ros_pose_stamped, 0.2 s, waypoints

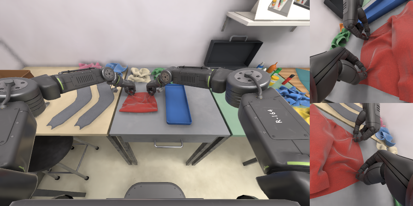R 620 20 792, 1 2 -100, 54 84 2, 0, tips 13 37 103, 14 49 105, 6 37 55, -8 34 50, -18 33 45. L 624 145 791, 3 -4 -100, -51 86 -4, 0, tips 13 -34 103, 16 -44 104, 6 -38 53, -8 -36 47, -18 -35 43. Base. Head 0 49. Camera 131 1 1270, 66 0 -75, 0 -100 0
right_pose: {position: {x: 0.6200, y: 0.0205, z: 0.7916}, orientation: {x: 0.283, y: 0.959, z: 0.010, w: 0.003}}
right_gripper: {position: 0.0000}
right_thumb: {thumb_x: 0.0129, thumb_y: 0.0373, thumb_z: 0.1035}
right_index: {index_x: 0.0135, index_y: 0.0491, index_z: 0.1046}
right_middle: {middle_x: 0.0057, middle_y: 0.0372, middle_z: 0.0545}
right_ring: {ring_x: -0.0082, ring_y: 0.0342, ring_z: 0.0495}
right_little: {little_x: -0.0180, little_y: 0.0334, little_z: 0.0449}
left_pose: {position: {x: 0.6239, y: 0.1449, z: 0.7912}, orientation: {x: -0.267, y: 0.963, z: -0.021, w: 0.008}}
left_gripper: {position: 0.0000}
left_thumb: {thumb_x: 0.0125, thumb_y: -0.0337, thumb_z: 0.1027}
left_index: {index_x: 0.0157, index_y: -0.0442, index_z: 0.1041}
left_middle: {middle_x: 0.0058, middle_y: -0.0377, middle_z: 0.0526}
left_ring: {ring_x: -0.0084, ring_y: -0.0357, ring_z: 0.0474}
left_little: {little_x: -0.0183, little_y: -0.0353, little_z: 0.0430}
base: {forward: 0.0000, left: 0.0000, turn_left: 0.000}
head: {pan: 0.001, tilt: 0.852}

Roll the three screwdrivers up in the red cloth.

right_pose: {position: {x: 0.6202, y: 0.0199, z: 0.7928}, orientation: {x: 0.283, y: 0.959, z: 0.008, w: 0.002}}
right_thumb: {thumb_x: 0.0138, thumb_y: 0.0489, thumb_z: 0.0986}
right_index: {index_x: 0.0156, index_y: 0.0371, index_z: 0.0997}
right_middle: {middle_x: 0.0057, middle_y: 0.0382, middle_z: 0.0527}
right_ring: {ring_x: -0.0082, ring_y: 0.0352, ring_z: 0.0478}
right_little: {little_x: -0.0179, little_y: 0.0339, little_z: 0.0441}
left_pose: {position: {x: 0.6229, y: 0.1454, z: 0.7902}, orientation: {x: -0.267, y: 0.964, z: -0.021, w: 0.006}}
left_thumb: {thumb_x: 0.0141, thumb_y: -0.0435, thumb_z: 0.0990}
left_index: {index_x: 0.0162, index_y: -0.0338, index_z: 0.0992}
left_middle: {middle_x: 0.0057, middle_y: -0.0374, middle_z: 0.0528}
left_ring: {ring_x: -0.0089, ring_y: -0.0352, ring_z: 0.0470}
left_little: {little_x: -0.0180, little_y: -0.0354, little_z: 0.0430}
base: {forward: -0.0002, left: 0.0000, turn_left: 0.000}
